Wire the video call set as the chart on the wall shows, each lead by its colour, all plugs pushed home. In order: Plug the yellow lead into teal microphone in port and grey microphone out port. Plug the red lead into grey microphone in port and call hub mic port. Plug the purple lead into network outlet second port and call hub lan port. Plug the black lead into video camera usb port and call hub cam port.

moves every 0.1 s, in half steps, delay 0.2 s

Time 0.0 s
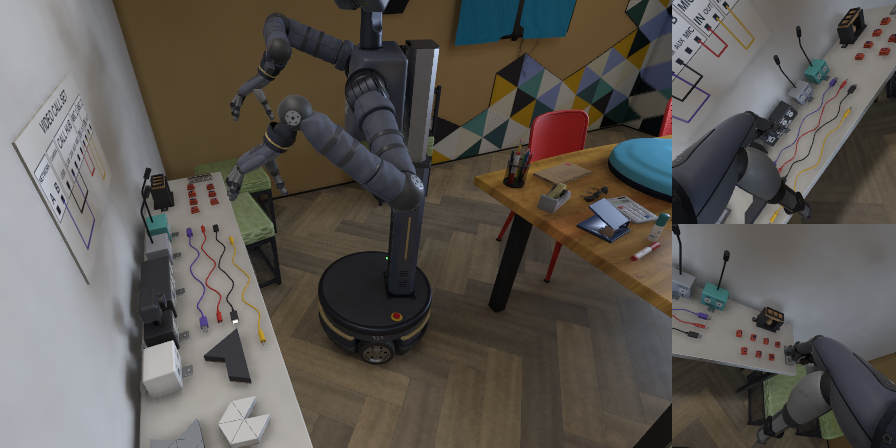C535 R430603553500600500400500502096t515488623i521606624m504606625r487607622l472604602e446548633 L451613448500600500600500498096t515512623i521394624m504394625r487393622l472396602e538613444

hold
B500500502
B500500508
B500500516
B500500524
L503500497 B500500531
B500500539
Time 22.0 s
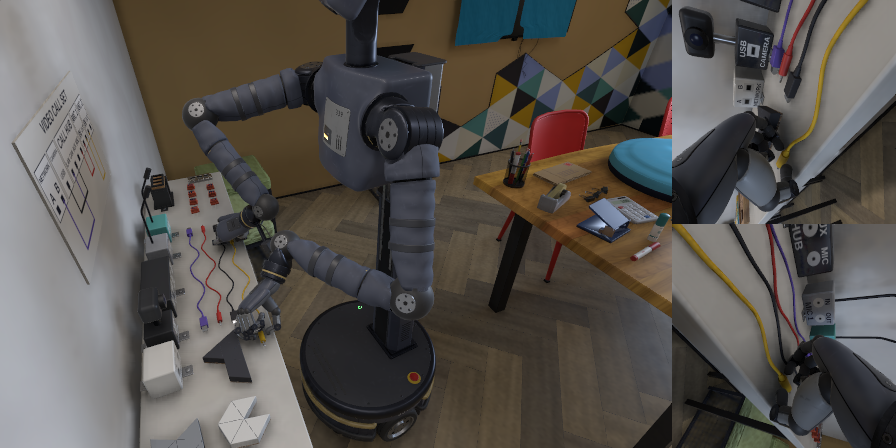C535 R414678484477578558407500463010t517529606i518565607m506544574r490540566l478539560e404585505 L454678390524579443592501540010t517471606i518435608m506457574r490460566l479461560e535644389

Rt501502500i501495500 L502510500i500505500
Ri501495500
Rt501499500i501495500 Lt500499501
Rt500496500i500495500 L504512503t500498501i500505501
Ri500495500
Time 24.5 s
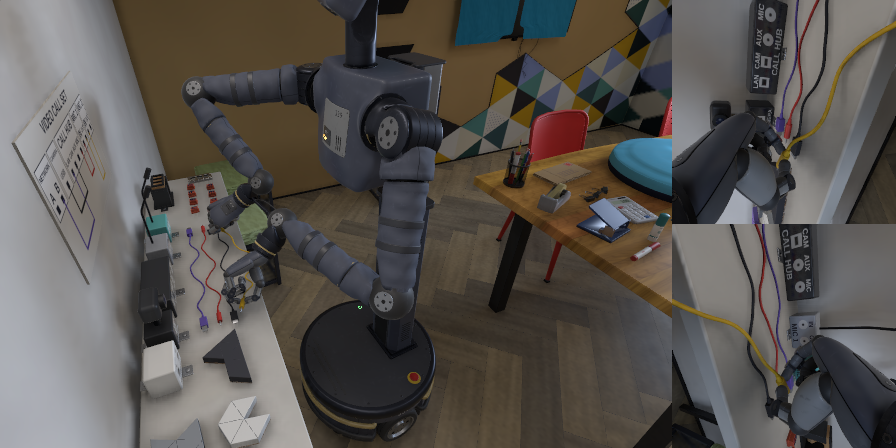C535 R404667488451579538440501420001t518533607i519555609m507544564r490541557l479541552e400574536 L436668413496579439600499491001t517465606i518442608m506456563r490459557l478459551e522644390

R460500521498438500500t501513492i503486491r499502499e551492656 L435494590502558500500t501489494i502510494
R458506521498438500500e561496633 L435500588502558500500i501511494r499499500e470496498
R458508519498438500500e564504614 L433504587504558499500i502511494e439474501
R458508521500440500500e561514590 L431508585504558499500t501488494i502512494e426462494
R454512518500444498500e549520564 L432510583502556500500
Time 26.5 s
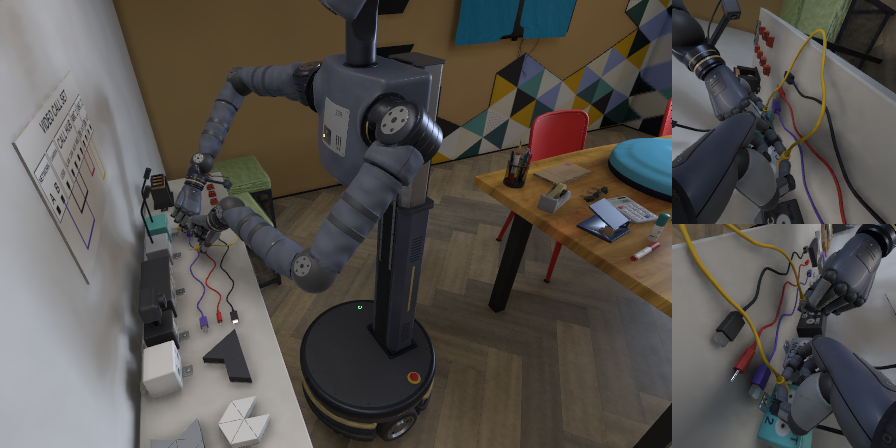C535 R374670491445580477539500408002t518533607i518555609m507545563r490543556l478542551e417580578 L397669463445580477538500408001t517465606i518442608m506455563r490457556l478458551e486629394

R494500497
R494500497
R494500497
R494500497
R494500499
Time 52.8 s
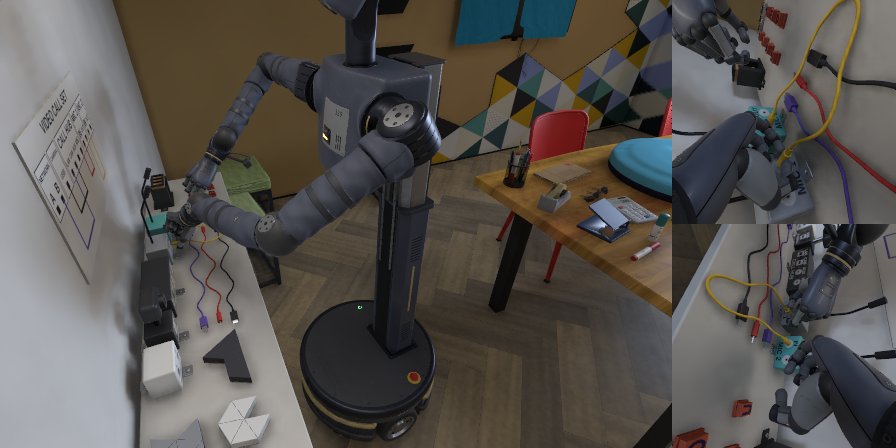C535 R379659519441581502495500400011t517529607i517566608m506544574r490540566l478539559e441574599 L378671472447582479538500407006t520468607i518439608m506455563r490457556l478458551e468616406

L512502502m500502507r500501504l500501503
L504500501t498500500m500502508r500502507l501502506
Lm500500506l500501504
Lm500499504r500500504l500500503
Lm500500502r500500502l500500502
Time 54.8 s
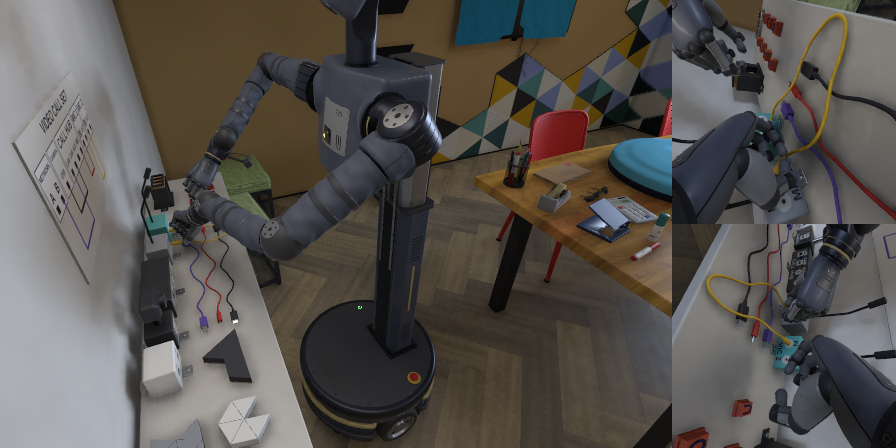C535 R380659520441581502495500400011t517529607i517566608m506544574r490540566l478539559e441574599 L381671474446581478538500407000t517463606i519446608m507456571r490460562l479461556e470618406

L491500494m500500497r500500497l500500498
L485500491m500500497l500500498
L482500489m500500497r500499497l500499498
L478500486
L477500483498498502500m500499497l500499498
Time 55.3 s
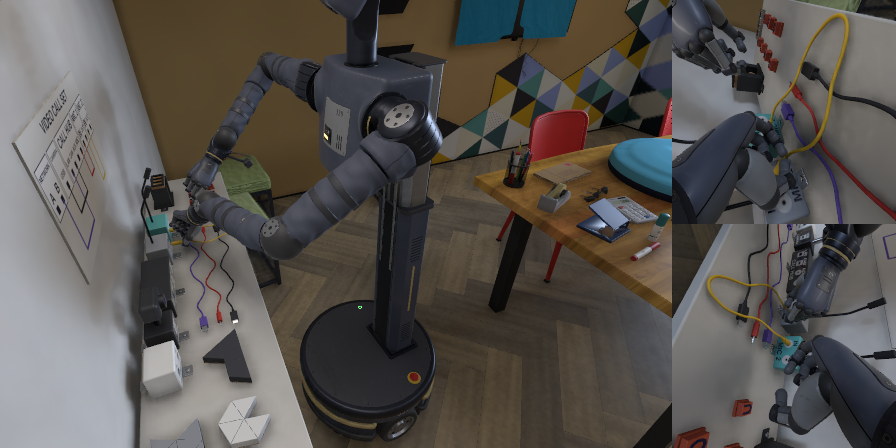C535 R380659520441581502495500400011t517529607i517566608m506544574r490540566l478539559e441574599 L380671474446581478537500407000t518464606i519446608m507456565r490459558l479460553e469617407

L479502482
L481500482t501483490r499499499l500499499
L481500484
L480500486
L480498488i503516490r500498499
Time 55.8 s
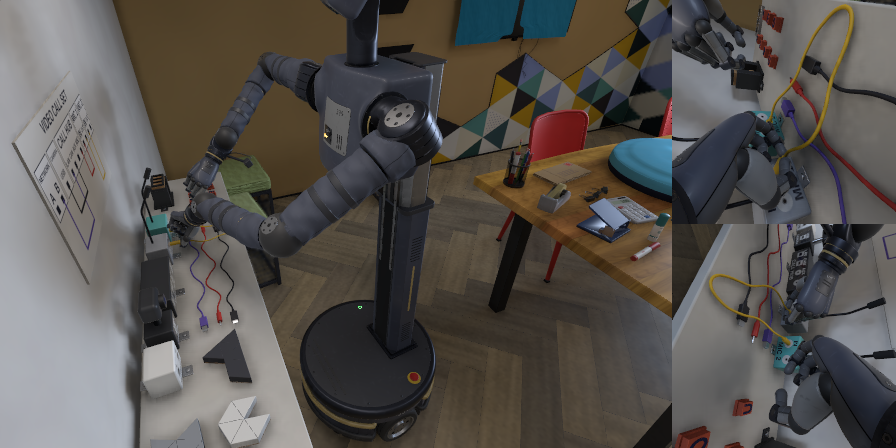C535 R380658520441581502495500400011t517529607i517566608m506544574r490540566l478539559e441574599 L379671473446581478537500407000t519463605i520447607m507455563r490458556l478458551e469617407

L480496488
L480494486
L481494482
L481496480
hold
hold
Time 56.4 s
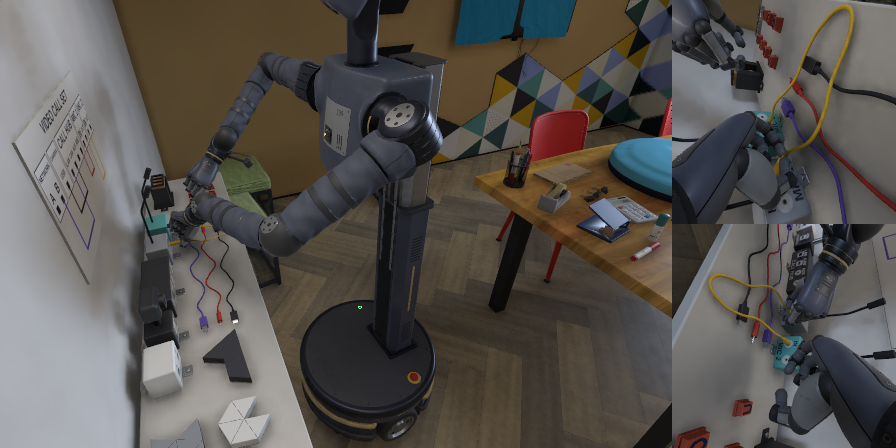C535 R380659520441581502495500400011t517529607i517566608m506544574r490540566l478539559e441574599 L379671474446581478537500407000t519463605i519447607m507455563r490457556l478458551e469617407

Ri500499500 L485498483t500486493i502514492m500500501r500500501
L488498486t499495497i500504496m500501505r500501502l501502502
L496496491t499505502i499493500m500501509r500502505l501503505
L503492496t498509502i498489501m500499508r500503508l501502508
L512480502500496500500t499510503i499488501m500500506
L526470501500492500500t499506501i499490501r500501505l500500503
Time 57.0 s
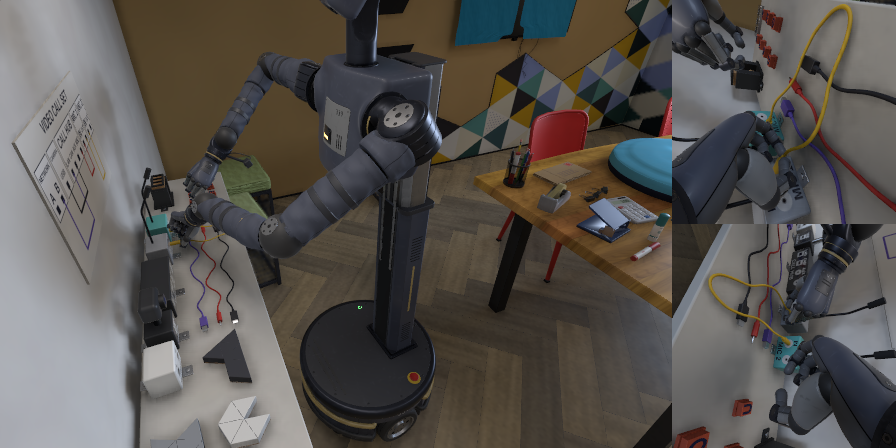C535 R379659520441581502495500400011t517529607i517565608m506544574r490540566l478539559e441574599 L379671473445581477538500407000t518464605i519443606m507456569r490458559l479461554e469617407

L546460484500480500500t500502500i500497500m500501502l500500501
R502498502500502500500 L560458462500466500500t500500499i500501500
L568460441500452500500
L573466426498442502500e544532470
R500500498 L566474417498438502500
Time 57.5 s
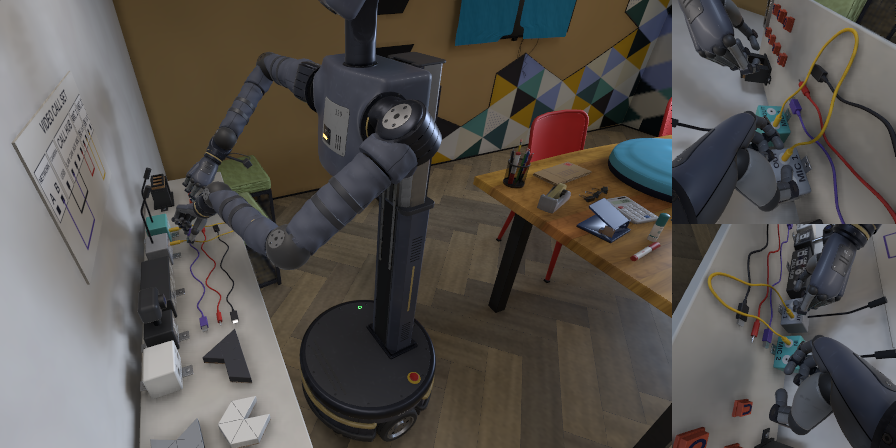C535 R379659520441581503495500400011t517529607i517565608m506544574r490540566l478539559e441574599 L390662467451581468555500416012t518472607i518434608m507456574r490460566l479461559e477623399

R500500498 L557482413498436500500
L545492413498436500500
L537500411498436500500
L535502411498438500500
L535504409496438499500e513510496
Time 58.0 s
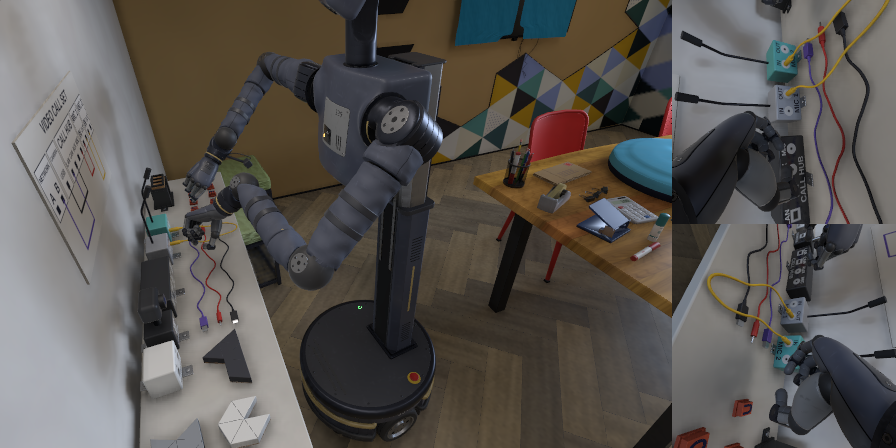C535 R380659520441581503495500400011t517529607i517565608m506544574r490540566l478539559e441574599 L406657444476580445591500459011t518472606i518435608m507456574r490460566l479461559e487630396

L538510405496438499500e516508493
L540518404498440500500e524512490
L546530405498444500500e533514486
L547538411496450499500
L539534432498464500500
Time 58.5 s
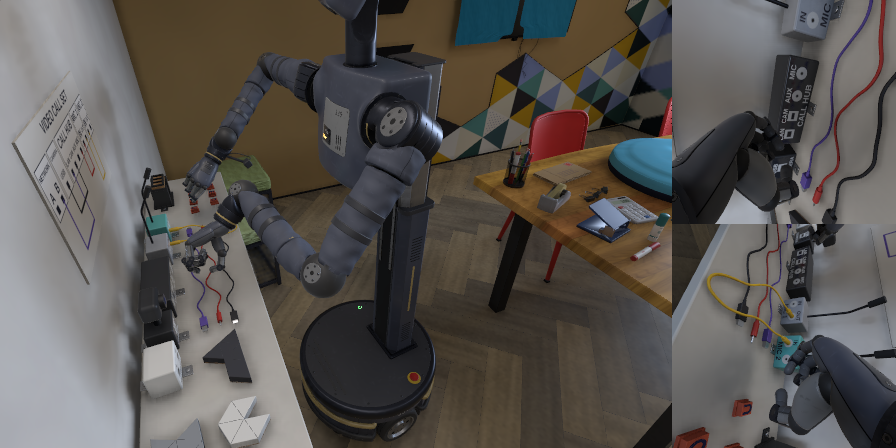C535 R380659520441581503495500400011t517529607i517565608m506544574r490540566l478539559e441574599 L419660416512580441598500520011t518472606i518435608m507456574r490460566l479461559e493634393

L526524456498478500500
L512510478498488498500
hold
L500500500500500500500
hold
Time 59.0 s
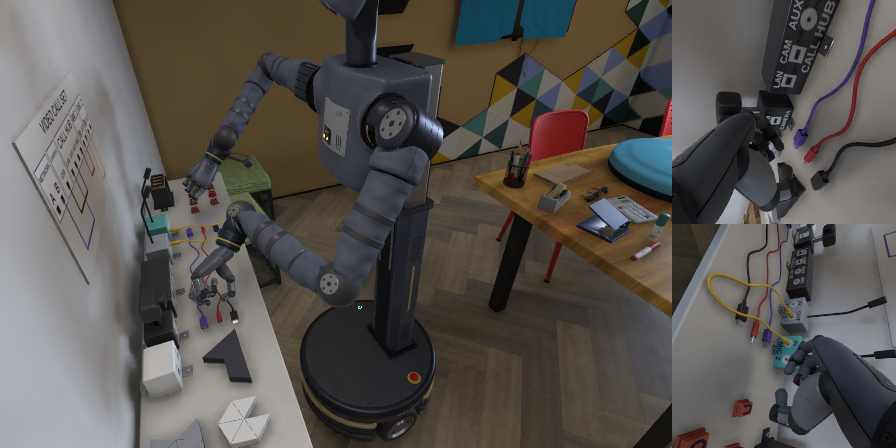C535 R380659520441581503495500400011t517529607i517565608m506544574r490540566l478539559e441574599 L426666405524579443592500539011t518472606i518435608m507456574r490460566l479461559e498636391

L500502500
L500510502500496500500
L500522502500490500500
L500538502500486500500
L500546502500488500500
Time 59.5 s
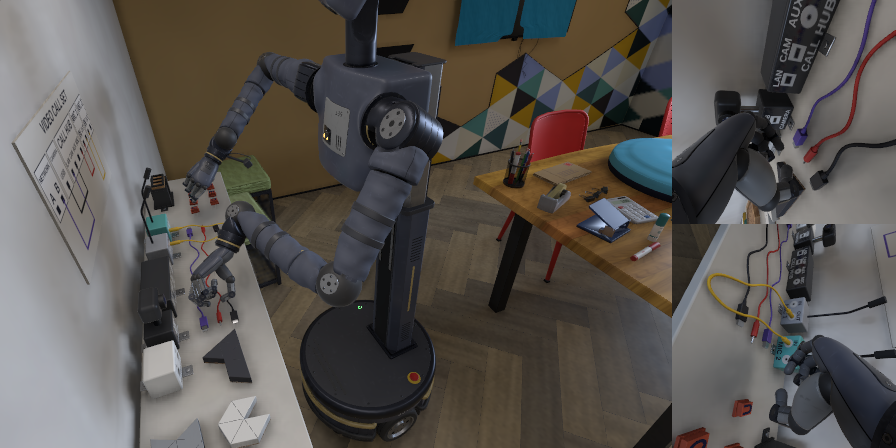C535 R380659520441581503495500400011t517529607i517565608m506544574r490540566l478539559e441574599 L426667405525579444591500541011t518472606i518435608m507456574r490460566l479461559e498636392

L500542500500492500500
L500532500
L500520500
L502522500
hold
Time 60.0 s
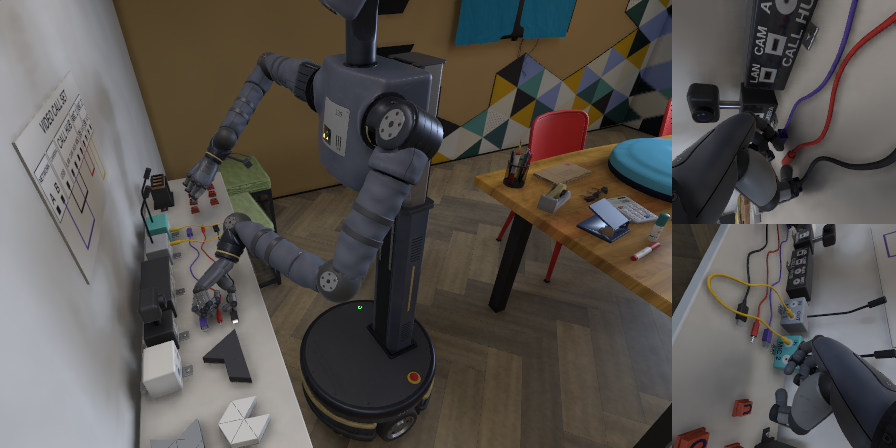C535 R380658520441581503495500400011t517529607i517565608m506544574r490540566l478539559e441574599 L425675406528579445588502548011t518472606i518436607m507456574r490460566l479461559e498638396

Li500499502
hold
hold
L502510500501514492500i500498503
L502500502501522492500i499498503e509492473
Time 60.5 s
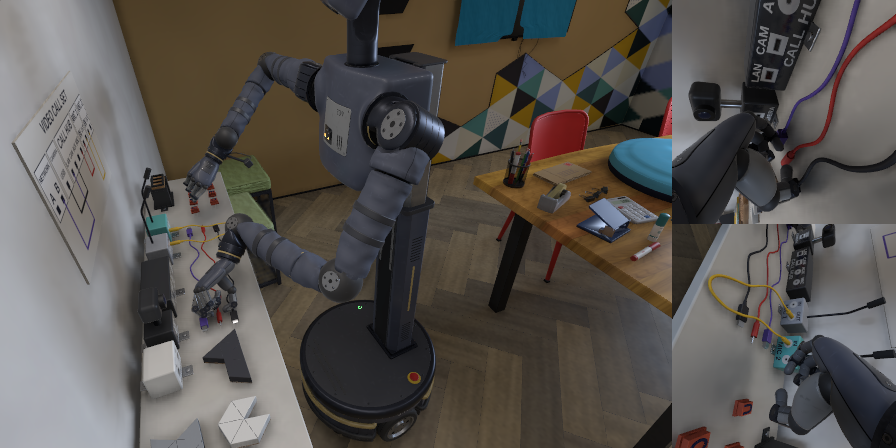C535 R380659520441581503495500400011t517529607i517565608m506544574r490540566l478539559e441574599 L425676406527579445588504548010t518472606i518436606m507456574r490460566l479461559e499639396

L499500504501516494500
L497500506
L497504506501502496500
L497510504i500499501
L500512500
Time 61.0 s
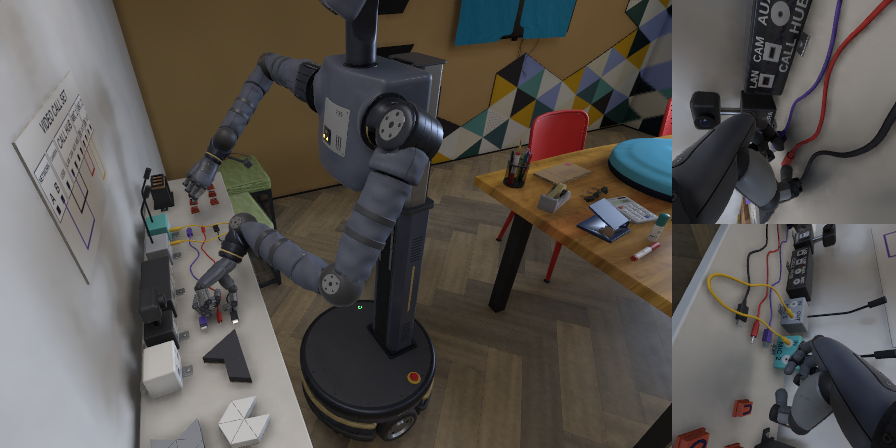C535 R380659520441581503495500400011t517529607i517565608m506544574r490540566l478539559e441574599 L425675407523579443592501539011t518472606i517435609m507456574r490460566l479461559e499638393

L501512496i500499500
L501506494i500500499
L504506491i500500499
L506508489
L504508489
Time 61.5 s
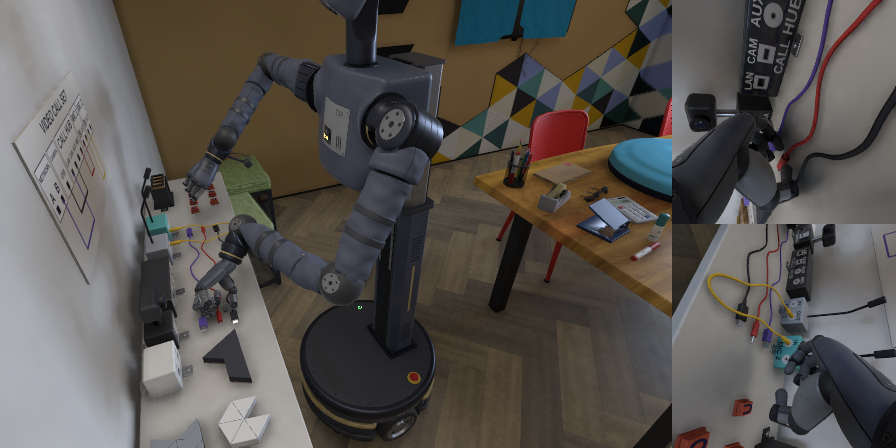C535 R380659520441581503494500400011t517529607i517565608m506544574r490540566l478539559e441574599 L425677407523579443592501538011t518472606i517435608m507456574r490460566l479461559e500638394

L501506494
Lt500500501
hold
hold
Lt501496500i501504500
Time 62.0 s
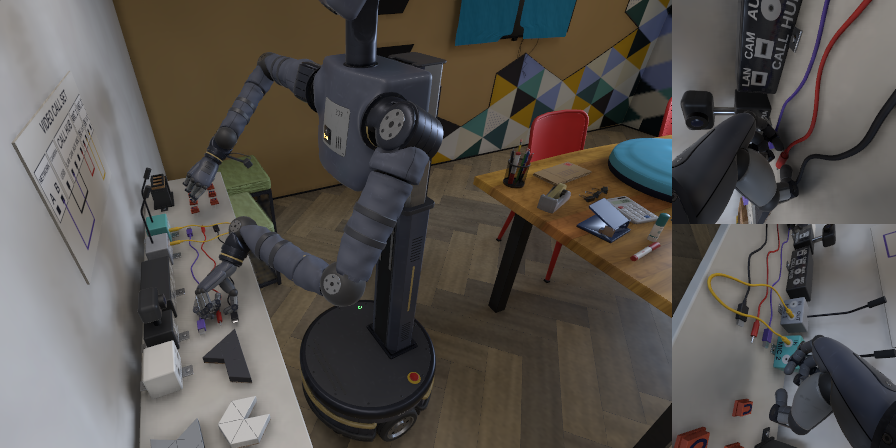C535 R380659520441581503495500400011t517529607i517565608m506544574r490540566l478539559e441574599 L425678406524579443592500539011t517471606i517435608m507456574r490460566l479461559e500638393

Lt501495500i501505500
hold
Li500505500
Li500504500
Lt500498500i500504500
Lt500497500i500504500
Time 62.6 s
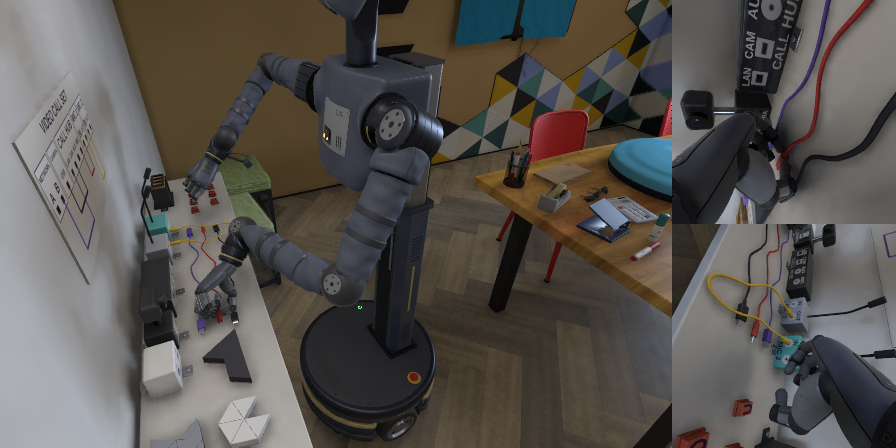C535 R380659520441581503495500400011t517529607i517565608m506544574r490540566l478539559e441574599 L425678406523579443592500539004t517467606i518440607m507456574r490460566l479461559e500638393

Li500500501
Lt501498499i500502499
Lt501494497i501507497m500500497r500499498l500499498
Lt502489494i502511494r500500497l501500497
Lt502489494i502512494m500500497l501500497
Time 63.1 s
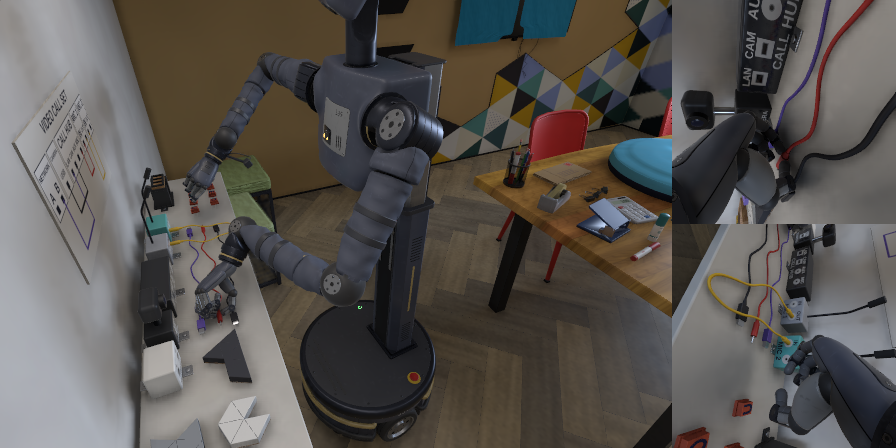C535 R380659520441581503495500400011t517529607i517565608m506544574r490540566l478539559e441574599 L425678406523579443592501539001t517465606i518442607m507456574r490460566l479461559e500638393

R500500498 Lm500500497r500500497l501499498
R504500489502508500500 L502500498m500500497r500500497l501499498
R509500473502518500500 L502492498t502488494m500500497l500500498
R517496450502532500500e448498464 L506482491500502500500m500500497r500500497l500500498e498498498
R523494431500544500500e423508441 L508474481500504500500t501492496i502509496m500500497l500500498e509490475
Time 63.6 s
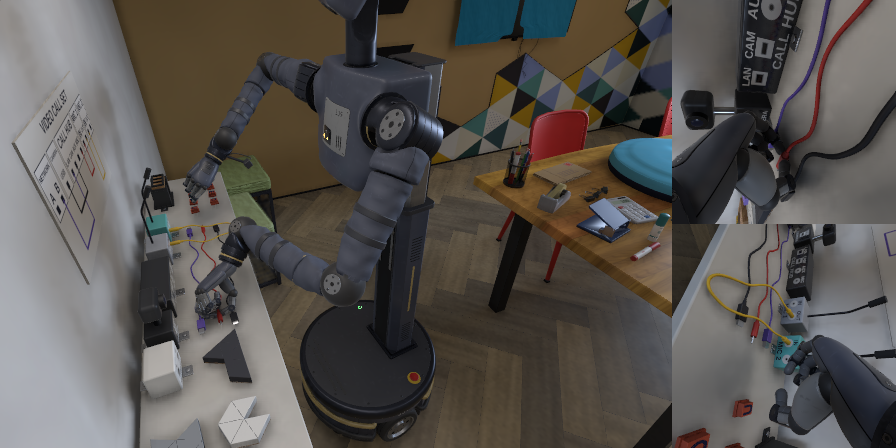C535 R380659518441581506490500400011t517529607i517565608m506544574r490540566l478539559e437573597 L425677406524579443592500539001t518465606i518442608m507456569r490460561l479460555e501638393

R531496420500552502500e402516413 L515470464500508500500t500495497i501506497m500500497r500499497l500499498
R530494416502556502500 L522470447500512500500m500500497l500499498
R530496416502558502500 L532472427500516500500m500499498
R529496418502556502500 L538476414500518500500m500499498r499499499l500499499
R529500418504556503500e432542339 L538478417500518500500
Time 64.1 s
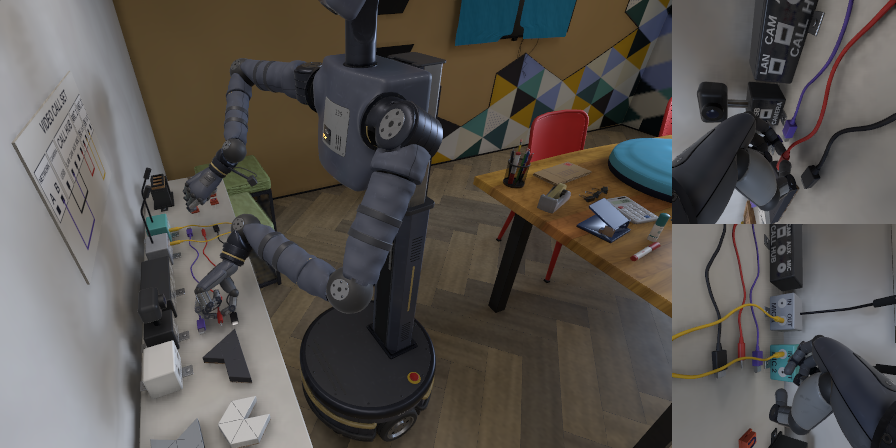C535 R387658500449581530449500414011t517529607i517565608m506544574r490540566l478539559e413578571 L429670397519579441595500532001t518465606i518443608m507456564r490459557l478459552e509634380

R529506418504556503500e453546335 L533480431500516500500
R529520418504552503500e478556345 L524486449500510500500r500499499
R529532422502546500500e498560365 L514492466500506500500
R523530439502536500500e508550400 L507498485
R515522460502522502500e510534435
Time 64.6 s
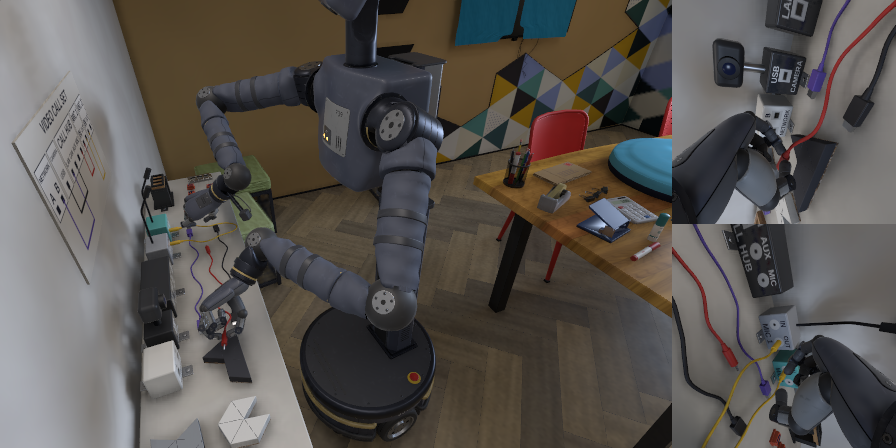C535 R396660478469579553414500449011t517529607i517565608m506544574r490540566l478539559e403592531 L437665378511579439598501519001t517465606i518443608m507455563r490458556l478458551e524625367

R508512481500510502500 L500498502500500500500
L500498502
hold
hold
R502510498500496500500
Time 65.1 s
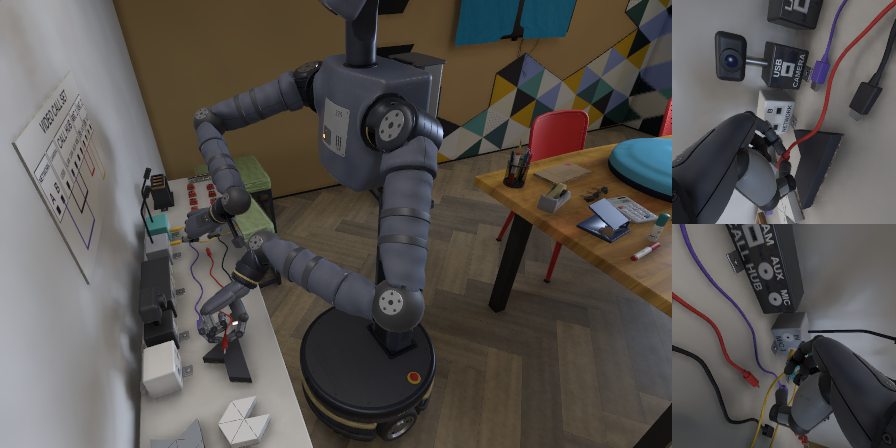C535 R399664471477579557407500463011t517529607i517565608m506544574r490540566l478539559e404597522 L438665377510579439598500517001t517465606i518443608m507455563r490458556l478458551e524625366

R504520499500494500500
R507532497500490500500 L500500500
R507538497500488500500
R506540499
R504536499500496500500
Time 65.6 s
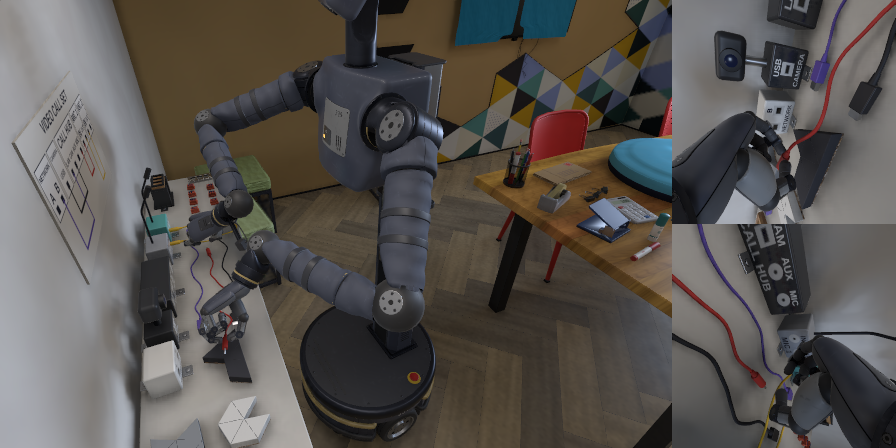C535 R400671470473579555410500456011t517529607i517565608m506544574r490540566l478539559e405600522 L438665377511579439598500518001t517465606i518443608m507455563r490458556l478458551e524625366

R502528500
R500520500e503504494
R500512500
R500506500
R500504500
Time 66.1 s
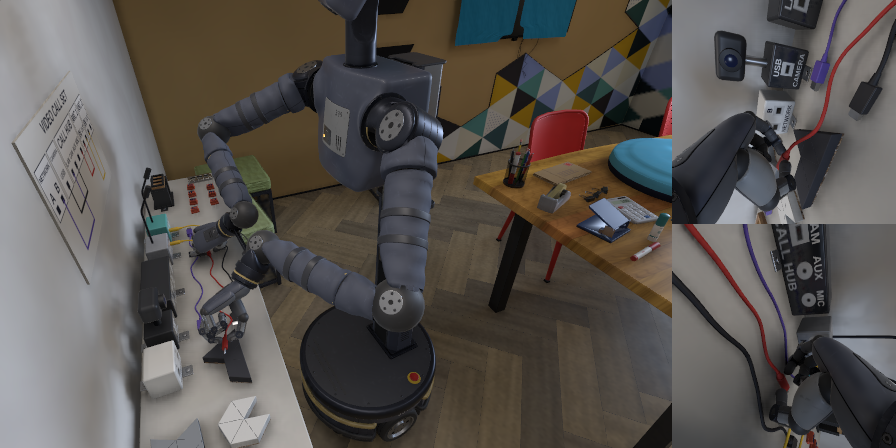C535 R401677470472579555411500455011t517529607i517565608m506544574r490540566l478539559e407602520 L438665377511579439598500518001t517465606i518443608m507455563r490458556l478458551e524625366

hold
hold
Rt501505500i501495500
hold
hold
R502504502t500502500i500495500
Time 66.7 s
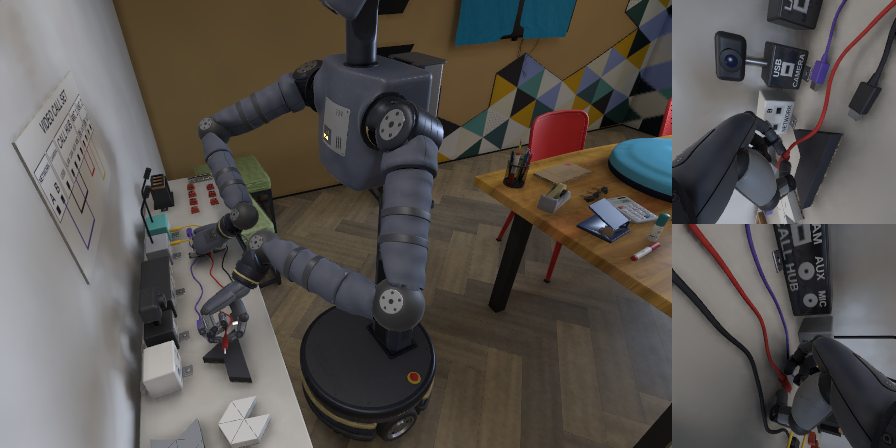C535 R401678470472579555411500455008t517530606i518564608m506544574r490540566l478539559e407603520 L438665377510579439598500518001t517465606i518443608m507455563r490458556l478458551e524625366

Ri500495500
Rt500501500
Rt500502500i500495500
Rt500503500
Rt500501499i500498499
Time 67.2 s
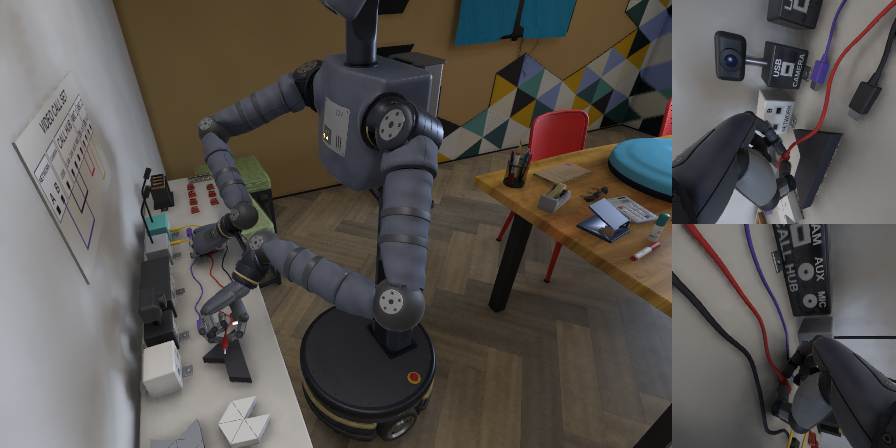C535 R401678469472579555411499455002t517534606i518559608m506544574r490540566l478539559e407603520 L438665377511579439598500518001t517465606i518443608m507455563r490458556l478458551e524625366

Rt501505497i501495497m500500498r500500498l500500498
Rt502510494i502490494m500500497r500500497l501500497
Rt502511494i502489494m500500497
R502500502i502488494m500500497r500500497l501501497 L499498504500504500500
R502492502m500500497r500500497 L496494511500510500500
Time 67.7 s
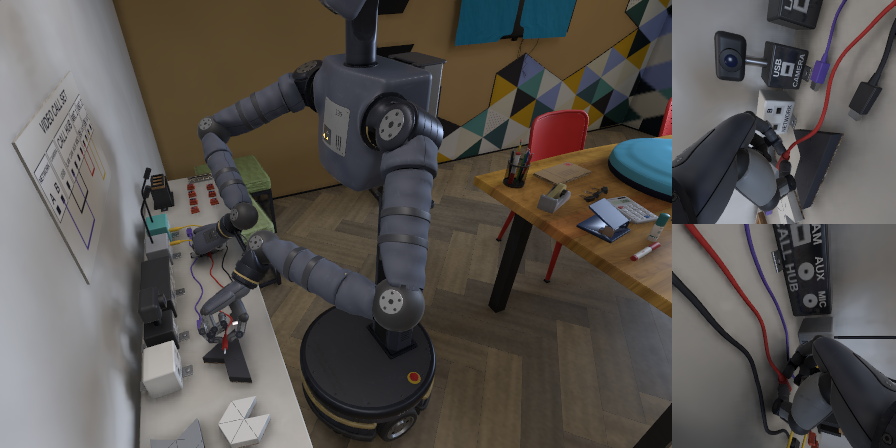C535 R401678470472579555411500455001t517535606i518558607m506544571r490540564l479539557e407603520 L438665377511579439598500518001t517465606i518443608m507455563r490458556l478458551e524625366

R500480502502496498500t501512494m500500497l500500498 L489488524500522500500
R498466500504488499500t501508496i502492496m500500497r500500497l500500498 L482484541500536500500
R500458500506476499500t500505497i501495497m500500497l500500498 L478482555500546500500
R500458502511462496500m500500497r500501497l500501498 L474480562500554500500e495478483
R498460502513452494500m500500497r500501497l500501498e481442527 L474482564502556500500t501493497i501507497r500499500
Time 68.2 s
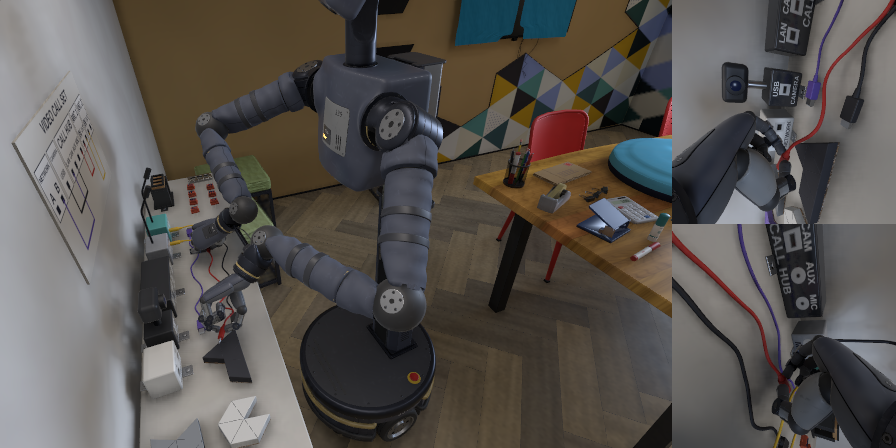C535 R400671470467578554416502446001t518535606i519557608m506544567r490540560l479540553e405598523 L433662385495579438600500492001t517465606i518443608m507455563r490458556l478458551e524623364

R496460501515446495500e484440532 L472486562502556500500t501492496i501508496
R496462501515442495500i501495498m500501498r500501498l500501499e486436540 L472496562502556498500t502490495i502509495
R496466501515442495500 L472508562500558498500t502489494i502510494
R495478503515444495500t500507497i501494497r500502499 L472518562500558500500t502488493i503511493
R495494503516444493500t501508496i501493496 L471526560502556500500t501487493i502512493
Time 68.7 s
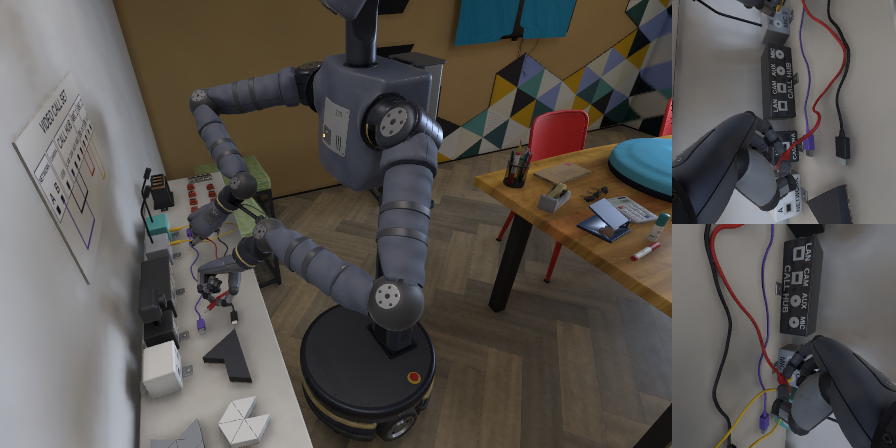C535 R399661470446573542452515413001t517534606i519557608m506545563r490542556l478542551e401582532 L425660403465579449582499443001t518465606i519443608m507455563r490457556l478458551e521617361

R493510503516442493500t501509495i501492495e504480554 L471530560502556500500
R493522503515442495500t501510495i502491495e509504561 L471530558502554500500t502488495
R493528505513444494500t501512494i502489494e512510557 L475524546502544500500
R491530504513444494500i502489493e511504551 L482516531502530500500
R486530499513448494500t502513493i503488493e508502532 L490510519500518500500t505489494i494511492
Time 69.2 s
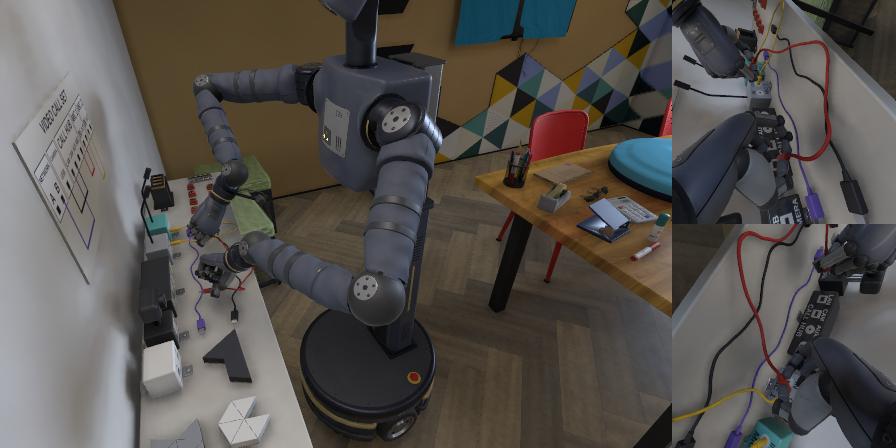C535 R397663469433571520504530405001t517535606i518557608m506545563r490543556l478542551e402578546 L417667419445579472545500411000t515463605i527445608m507455563r490457556l478458551e512612360

R473526493511460496500e504500513 Lt506493497i494509494r500500499l500500499
R462520485507474497500e498496498 Lt505496498i494506496
R459514482502486498500 L500500498502500498500i497506496
R462506485t501511494i502490494 L500500500
R475502491t501507497i501493497l500500499 Li500505497
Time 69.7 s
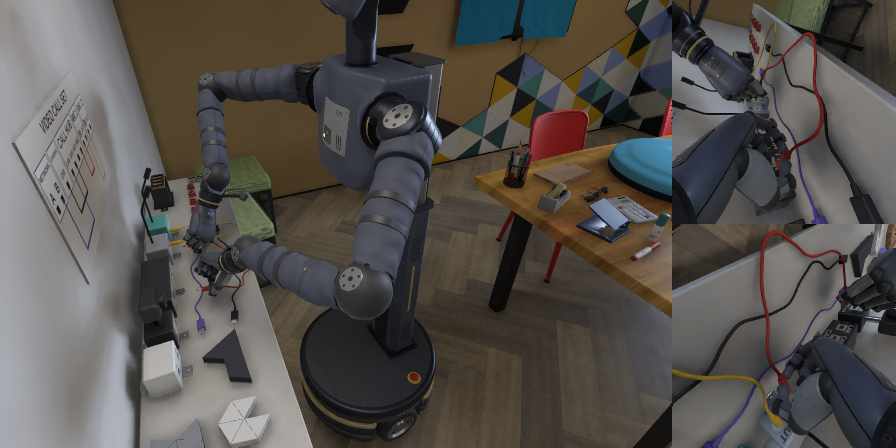C535 R389670467431572504534537414001t517535606i519557608m506545563r490543556l478542551e403578548 L415668421444579477538500408001t519466607i519444608m507455563r490457555l478458550e508610360

R489502496t501506497i501494497
hold
hold
hold
R498498500500500498500
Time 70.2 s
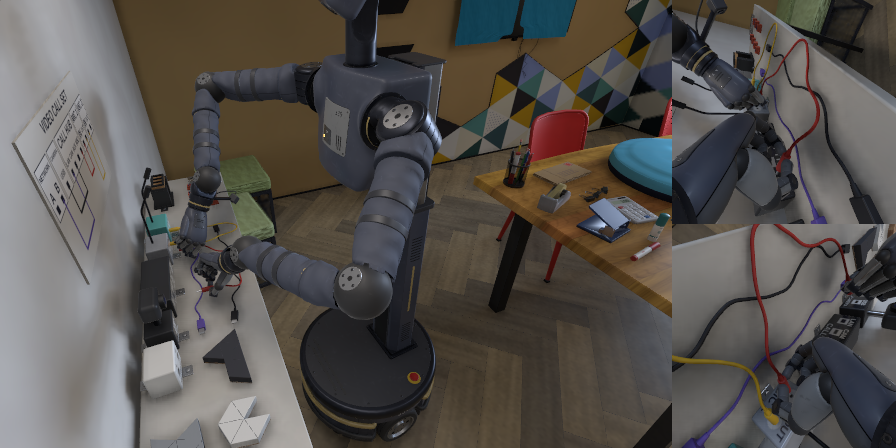C535 R385670465431572504535537414001t518534606i518557608m506545563r490543556l478542550e402578547 L415668421444579477538500408001t520466607i519444608m507455563r490457555l478458550e508609360

R496498497503498496500e499496496
R495498495503498496500e500502500
R493500495e500504500
R492500497500500498500e499498496
R494500497e499498496
R494498497 Lt499493497
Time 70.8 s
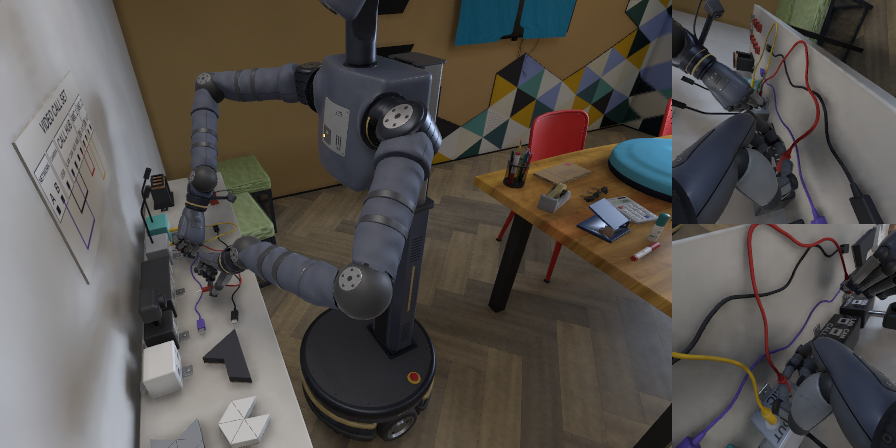C535 R384670464433574504536537415001t518534606i518557608m506545563r490543556l478542550e402577546 L415668421444579477538500408001t520466607i519444608m507455563r490457555l478458550e508610359

R494500499
R494500499
R494500499
hold
hold
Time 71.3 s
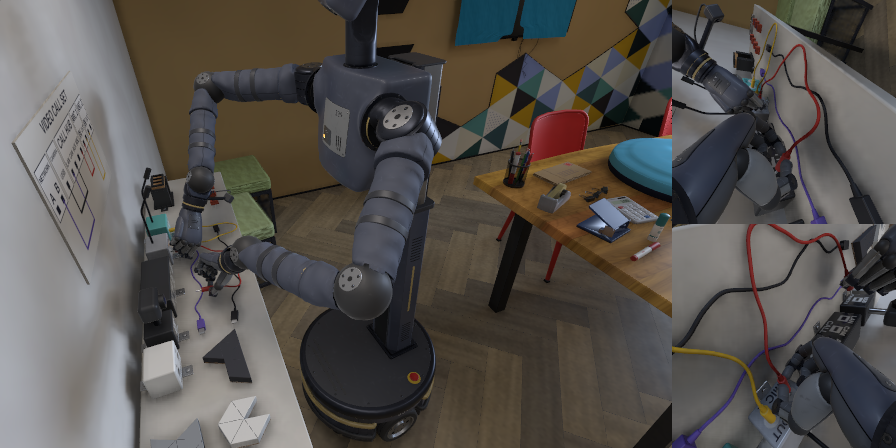C535 R382670464433574504537537415001t518534606i518557608m506545563r490543556l478542550e402577545 L415668421444579477538500408001t519465607i518443608m507455563r490457555l478458550e508610359

hold
Rt500506498
hold
hold
R496500499t500508496i501492495l501500501
